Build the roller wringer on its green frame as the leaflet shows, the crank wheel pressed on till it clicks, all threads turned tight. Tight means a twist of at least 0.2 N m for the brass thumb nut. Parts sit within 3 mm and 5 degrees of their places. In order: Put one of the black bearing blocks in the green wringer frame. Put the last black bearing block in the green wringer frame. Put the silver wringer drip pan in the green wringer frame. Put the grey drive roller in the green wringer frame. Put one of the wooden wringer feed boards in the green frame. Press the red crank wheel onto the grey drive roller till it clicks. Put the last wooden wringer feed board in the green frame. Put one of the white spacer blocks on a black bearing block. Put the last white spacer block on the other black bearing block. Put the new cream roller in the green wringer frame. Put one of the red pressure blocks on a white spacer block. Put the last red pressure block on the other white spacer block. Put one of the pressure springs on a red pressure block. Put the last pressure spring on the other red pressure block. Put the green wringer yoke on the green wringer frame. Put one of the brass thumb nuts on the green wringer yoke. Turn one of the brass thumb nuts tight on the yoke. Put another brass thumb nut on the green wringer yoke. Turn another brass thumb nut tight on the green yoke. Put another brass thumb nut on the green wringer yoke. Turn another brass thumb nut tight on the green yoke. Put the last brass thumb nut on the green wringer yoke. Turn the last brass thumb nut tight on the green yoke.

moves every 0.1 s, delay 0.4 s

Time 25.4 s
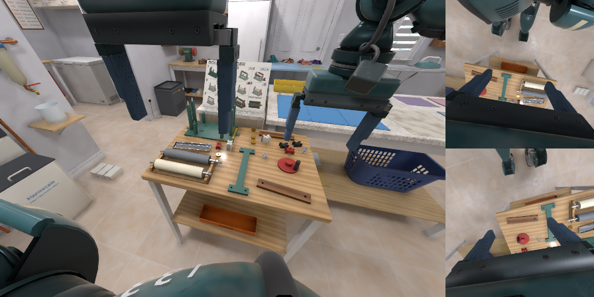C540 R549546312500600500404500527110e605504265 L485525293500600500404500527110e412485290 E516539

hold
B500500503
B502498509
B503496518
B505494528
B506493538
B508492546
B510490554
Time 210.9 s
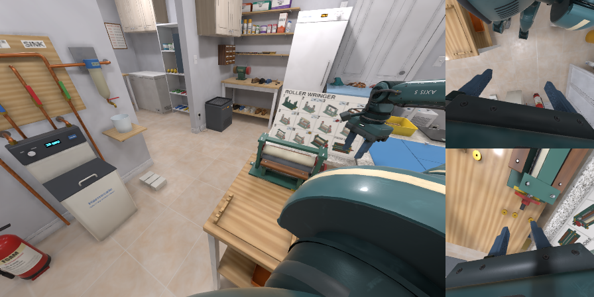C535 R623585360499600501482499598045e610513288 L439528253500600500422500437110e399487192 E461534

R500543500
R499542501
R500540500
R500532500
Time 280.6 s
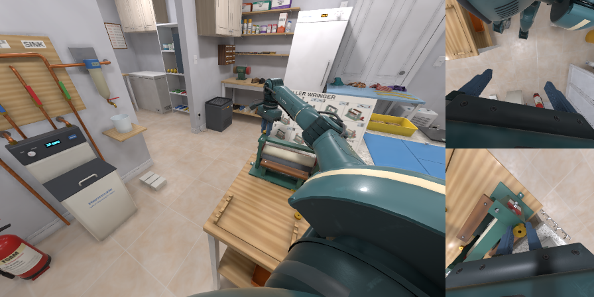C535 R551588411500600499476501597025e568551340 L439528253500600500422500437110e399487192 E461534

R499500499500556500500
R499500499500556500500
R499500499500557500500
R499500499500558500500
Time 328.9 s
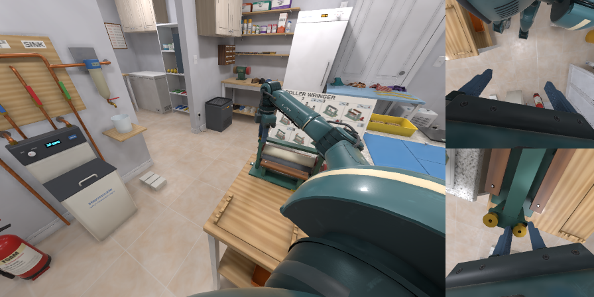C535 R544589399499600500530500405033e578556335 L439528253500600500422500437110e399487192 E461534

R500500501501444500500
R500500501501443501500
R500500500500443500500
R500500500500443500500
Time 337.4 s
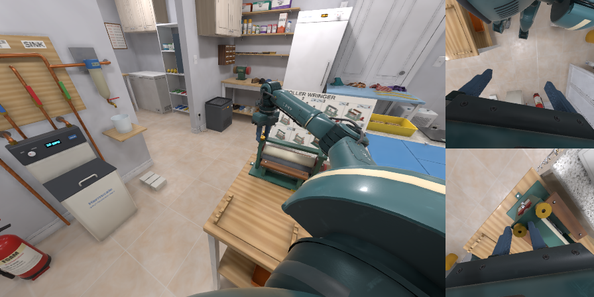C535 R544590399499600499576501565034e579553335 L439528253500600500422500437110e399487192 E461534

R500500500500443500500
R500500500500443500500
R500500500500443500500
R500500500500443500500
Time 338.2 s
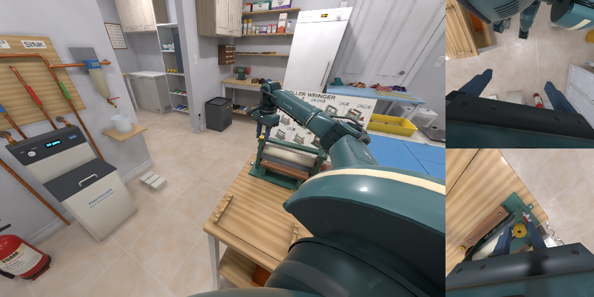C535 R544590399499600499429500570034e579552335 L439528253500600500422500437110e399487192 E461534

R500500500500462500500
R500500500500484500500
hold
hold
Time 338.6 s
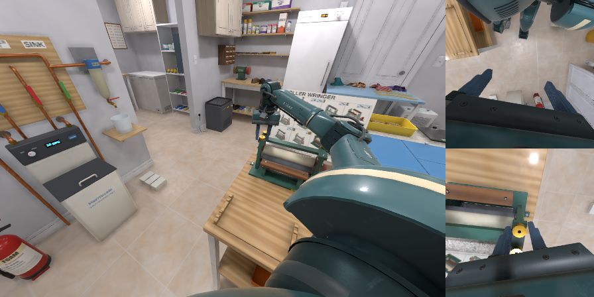C535 R544590399499600499400499495034e579552335 L439528253500600500422500437110e399487192 E461534

R500500500500500500483
hold
hold
hold
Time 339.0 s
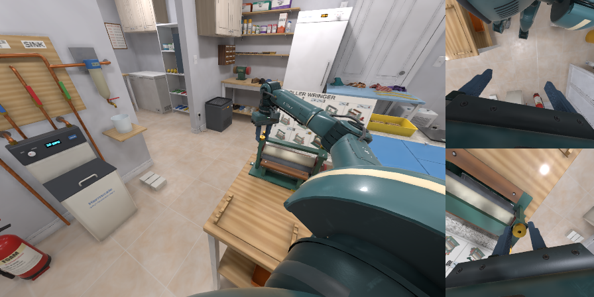C535 R544590399499600499404499471034e580551335 L439528253500600500422500437110e399487192 E461534

R500500500500502500500
R500500500500519500500
R500500500500540500500
R500500500500553500500
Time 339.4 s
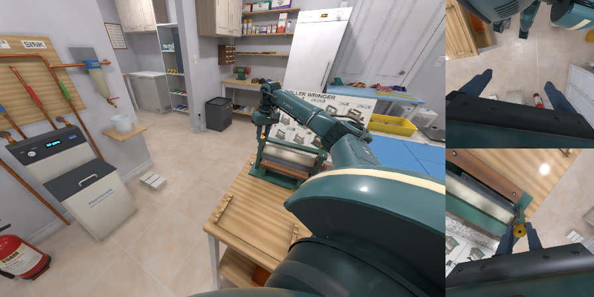C535 R544590399499600499404499471026e579551335 L439528253500600500422500437110e399487192 E461534

R500500500500556500500
R500500500500557500500
R499500500500557500500
R499500500500556500500
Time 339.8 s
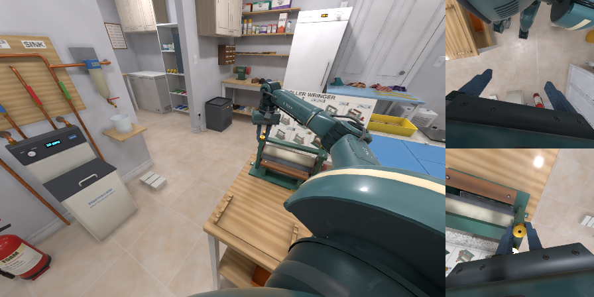C535 R544590399499600499402499518026e579552335 L439528253500600500422500437110e399487192 E461534

R499500500500556500500
R499500500500556500500
R500500500500556500500
R500500500500556500500
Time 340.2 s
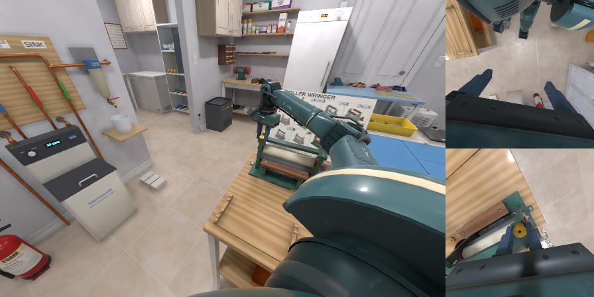C535 R544590399499600499447500585026e579552335 L439528253500600500422500437110e399487192 E461534

R499500500500556500500
R499500500500557500500
R499500500500556500500
R500500500500557501500
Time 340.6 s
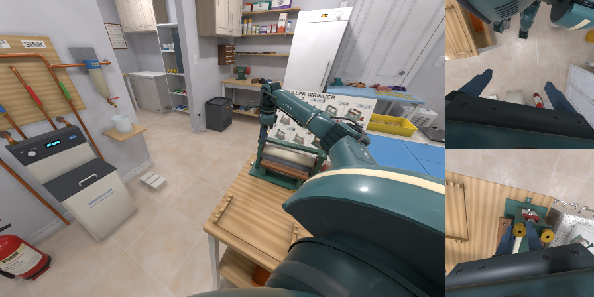C535 R544590399499600500525501597026e579553335 L439528253500600500422500437110e399487192 E461534

R500500500500556501500
R500500500500547500500
R499500500500537500500
R500500500500531500500
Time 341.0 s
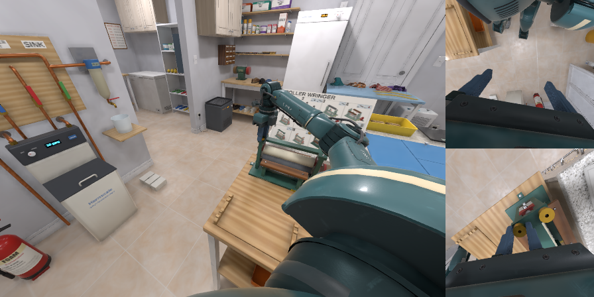C535 R544590399499600500588501547026e579554335 L439528253500600500422500437110e399487192 E461534

R500500500500529500500
R500500500500529500500
R500500500500529500500
R500500500500528501500
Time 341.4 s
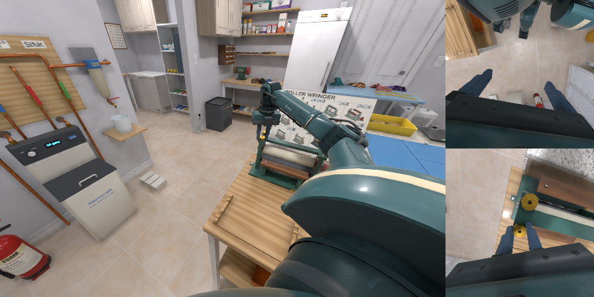C535 R544590399499600500599501490026e579554335 L439528253500600500422500437110e399487192 E461534

R500500500500528501500
R500500500499522500500
R500500500499515500490
R500500500500511500500
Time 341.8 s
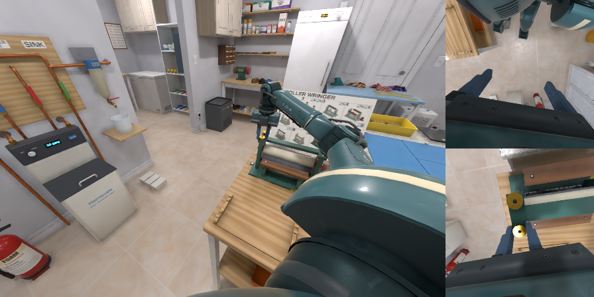C535 R544590399499600500587501451026e579555335 L439528253500600500422500437110e399487192 E461534

R500500500500510500500
R500500500500510500500
R500500500500498500500
hold
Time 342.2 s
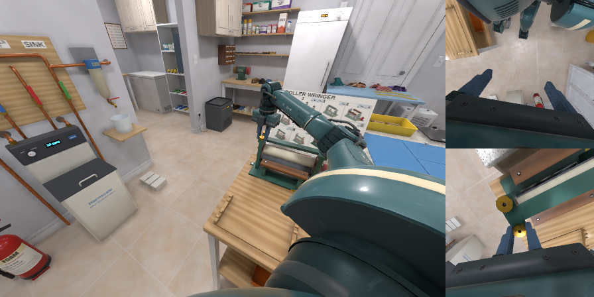C535 R544589399499600500572501430024e578555335 L439528253500600500422500437110e399487192 E461534

hold
hold
hold
R500500500500506500500
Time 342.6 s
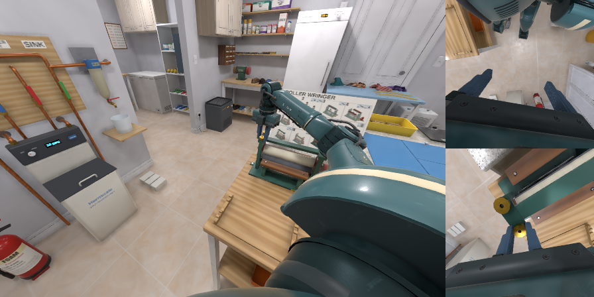C535 R544589399499600500570500429024e578555335 L439528253500600500422500437110e399487192 E461534

R500500500500512500500
R500500500500515500500
R500500500500514500500
R500500500500510500500
hold
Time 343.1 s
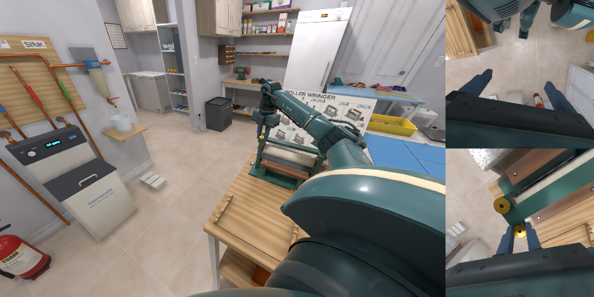C535 R544589399499600500564500424024e578555335 L439528253500600500422500437110e399487192 E461534

hold
R500500500500501500511
hold
hold
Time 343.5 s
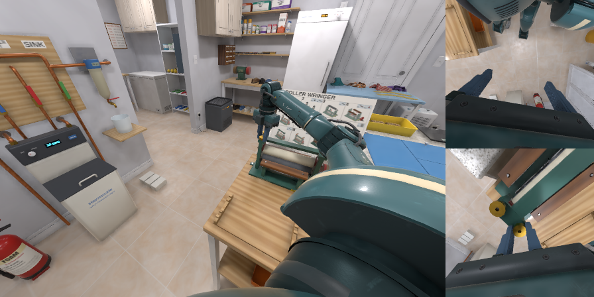C535 R544589399499600500554500416024e578555335 L439528253500600500422500437110e399487192 E461534

hold
hold
hold
R500487500
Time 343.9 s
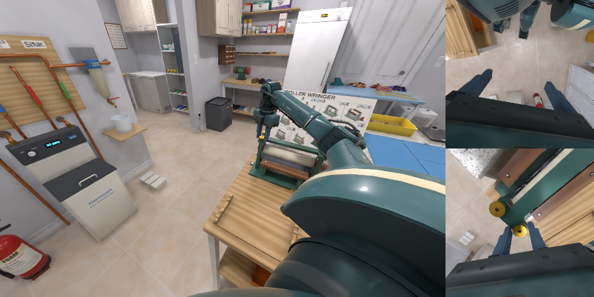C535 R544589399499600500554500416035e578556335 L439528253500600500422500437110e399487192 E461534

R503475498500499500515
R516475490500493500500
R530484480500486500500
R541494473500482500500
R544501470500480500500
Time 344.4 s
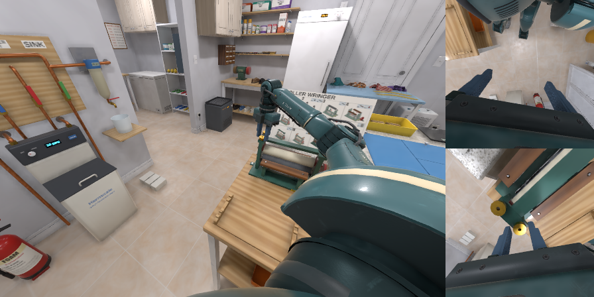C535 R544584399499600500554500416040e578554336 L439528253500600500422500437110e399487192 E461534

R544504468500479500500
R544504468500478500500
R544504469500479500500e528457455
R545505469499479500500
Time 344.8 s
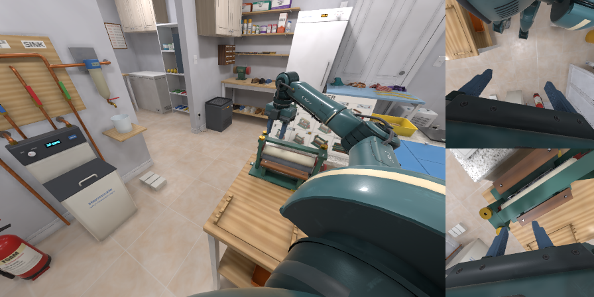C535 R560581389499600500572501431050e594546325 L439528253500600500422500437110e399487192 E461534

R546505469499479500500
R546505468500479500500
R545505468500479500500
R546505468500478499500
